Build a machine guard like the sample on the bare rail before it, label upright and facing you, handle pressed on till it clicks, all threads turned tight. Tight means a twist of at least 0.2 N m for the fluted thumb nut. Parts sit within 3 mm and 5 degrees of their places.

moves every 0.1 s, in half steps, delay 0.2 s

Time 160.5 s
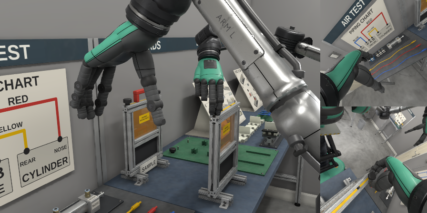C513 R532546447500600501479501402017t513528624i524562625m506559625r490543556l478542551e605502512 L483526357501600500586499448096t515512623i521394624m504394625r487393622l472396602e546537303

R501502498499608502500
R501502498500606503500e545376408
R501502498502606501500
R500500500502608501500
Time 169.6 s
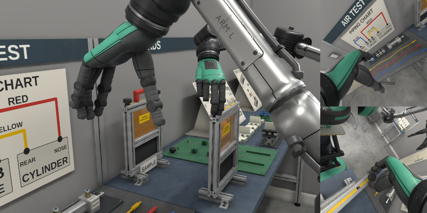C513 R533546447500600501487501401017t514525624i524558626m506556625r490541557l479541551e605503512 L483526356501600500586499448096t515512623i521394624m504394625r487393622l472396602e546538303

R504500498499612502500
R503500497500608503500i499493498r500502499e551374418
R501500498502606501500
R503500500502606501500
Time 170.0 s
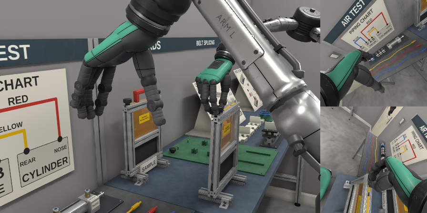C513 R533546447500600500421500439017t514525624i524558626m506556625r490542556l478542551e619486511 L483526357501600500586499448096t515512623i521394624m504394625r487393622l472396602e546537303

R502500501502610501500e503420374
R503500500502614501500e473462409
R500500500502618501500t506511498e443498447
R500500500503618502500e419522466
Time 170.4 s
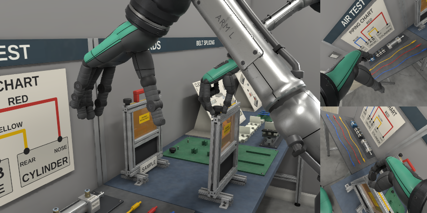C513 R533546447500600499400500507017t513526624i524558626m506557625r490543556l478542550e624465488 L483526356501600500586499448096t515512623i521394624m504394625r487393622l472396602e546537303

R501500498503618500500e403542477
R502498497503618500500e398554477
R500498497501618498500
R500498497503616500500e417552459
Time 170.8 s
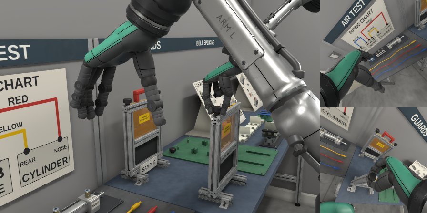C513 R533546448499600499436500577017t516525624i524558626m506556625r490543556l478542550e611468481 L483526357501600500586499448096t515512623i521394624m504394625r487393622l472396602e546537303

R500498497502616501500t502512498i498492497e415574481
R501498498500616500500e420588497
R502500501500618497500e448558476
R503500503500616497500e473516448
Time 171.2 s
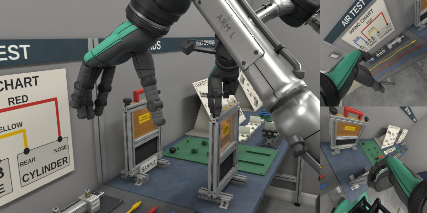C513 R533546447499600500510500599018t516525625i524559626m506557626r490543556l478542550e594479475 L483526356501600500586499448096t515512623i521394624m504394625r487393622l472396602e546537303

R504500498501600498500e498478419
R503500497502578501500t502511497i499493498e511466406
R500498497500550503500t502510498i499494498m500496498e513474426
Rt502509498i499495498
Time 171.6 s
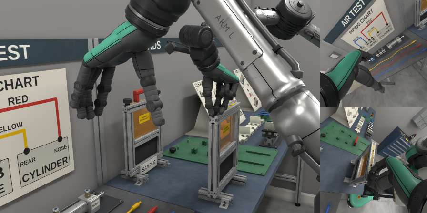C513 R533546448501600500577500564017t515525625i524558625m506556625r490543556l478542550e587485466 L483526357501600500586499448096t515512623i521394624m504394625r487393622l472396602e546537303

Rt503509498l500500501
Ri498494498r500500501
R502498501
Rt503510498i498493498
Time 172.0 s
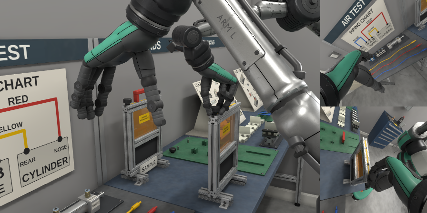C513 R533546447499600500589501546018t515525625i524558626m507557626r490543556l478542551e588482457 L483526356501600500586499448096t515512623i521394624m504394625r487393622l472396602e546537303

Rt503512498m499495498r500500499
R501498498t502512497
hold
R503498500t502509498i499493498m500496498
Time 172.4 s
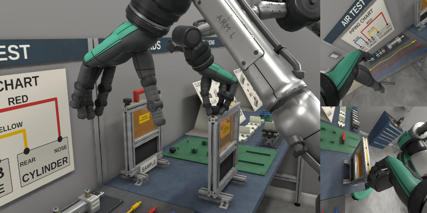C513 R533546447499600500589500546018t516525625i524559626m506557625r490543556l478542551e589482457 L483526356501600500586499448096t515512623i521394624m504394625r487393622l472396602e546537303

Rt502508498
hold
hold
R500498500
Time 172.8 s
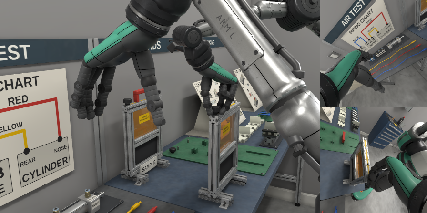C513 R533546447499600500589500546018t516525624i524558626m506556626r490543556l478542551e589481457 L483526356501600500586499448096t515512623i521394624m504394625r487393622l472396602e546537303

hold
Rt501506499i499496498m500498499
Rt500501500i500499500m500499500
R501498498500496500500t500499500i500501500m500501500
R501498498500488500500t500499500i500501500m500502500
R500498500500478500500t500498500i500502500m500502500e501498511
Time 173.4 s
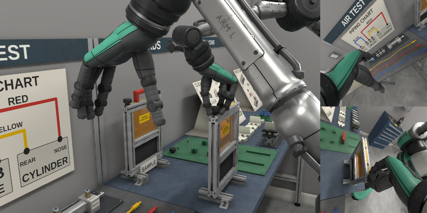C513 R533546447499600500589500546019t515524625i524559626m506557626r490543556l478542551e589481457 L483526356501600500586499448096t515512623i521394624m504394625r487393622l472396602e546537303

R502500501500458500500t500497500i500502500m500503500e502498530
R502500501500436497500t500494500i500509500m500509500r500499502l500500501e504502549
R502500501501412498500i499512499m500513500r500497503l500500503e505506568
R500500500500396500500t500498500i499509500r500499505l500499504e502518587
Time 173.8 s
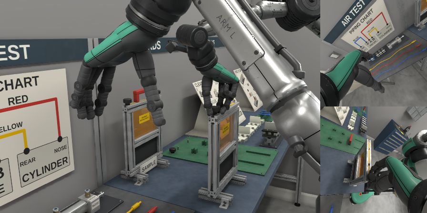C513 R533546447500600500577500564025t515521625i524562626m506560626r490543556l478542551e589481460 L483526356501600500586499448096t515512623i521394624m504394625r487393622l472396602e546537303

R500500500499388502500t500502500i500503500r500499503l501498506e510520593
R499498502499388502500t500504500r500500502e532492572
R499498502502388501500r500499505l501499503
R500498500502388501500
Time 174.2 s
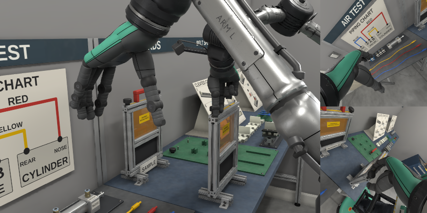C513 R533546447500600499516501599038t515519625i524572626m506572626r490541561l478540557e590484475 L483526356501600500586499448096t515512623i521394624m504394625r487393622l472396602e546538303

R501500498500388500500r500499503l500500501
R500500503501388498500r500500502
R500500503501388498500r500500501
R502500501500388500500e558538590
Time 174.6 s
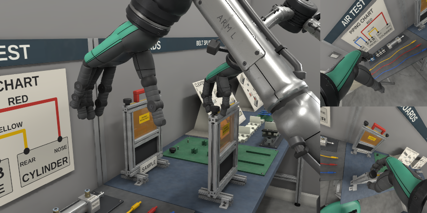C513 R533546447500600500442500582036t515521625i524572626m506572626r490540565l478539559e599481490 L483526356501600500586499448096t515512623i521394624m504394625r487393622l472396602e546537303

R502500501498388499500
R500500500498388499500
R499502502498388499500e537568566
R499502502498388499500
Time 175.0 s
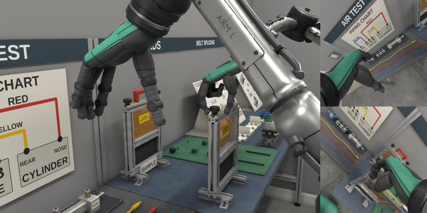C513 R533546447500600500402500518036t515521625i524572626m506572626r490540566l478539559e610489507 L483526356501600500586499448096t515512623i521394624m504394625r487393622l472396602e546538303

R499500502498390499500
R500500500498390499500
R500500500498390499500
R498502499500388497500e444558486
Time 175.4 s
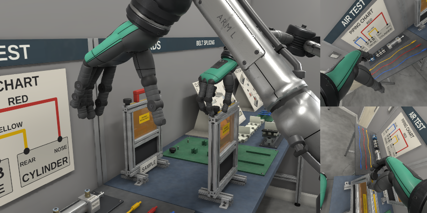C513 R533546447499600501417500445036t515521625i524572626m506572626r490540566l478539559e615502518 L483526356501600500586499448096t515512623i521394624m504394625r487393622l472396602e546537303

R498502499500386497500
R498500499498384499500e425534456
R500498500498386499500
R501498498500386500500e423502430
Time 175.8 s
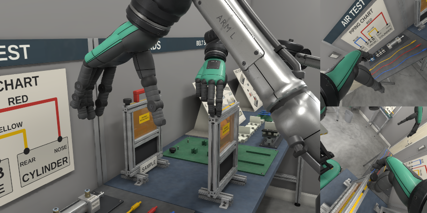C513 R533546447500600501478501402036t515521625i524572626m506572626r490540566l478539559e605514516 L483526356501600500586499448096t515512623i521394624m504394625r487393622l472396602e546538303

R501500498501386498500
R501500498501388498500e431488414
R501500498501398498500e447476419
R501500498503408500500e465446426 Le501498498
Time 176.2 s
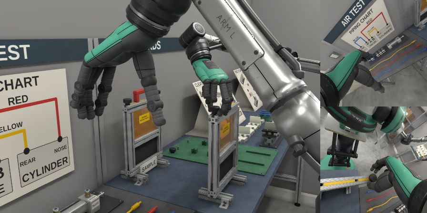C513 R533546447499600499553500415036t515521625i524572626m506572626r490540566l478539559e590517504 L483526356501600500586499448096t515512623i521394624m504394625r487393622l472396602e546537303

R500498497503422500500e482418427
R500500497503440500500e491416431
R496492499502460501500e499428443
hold
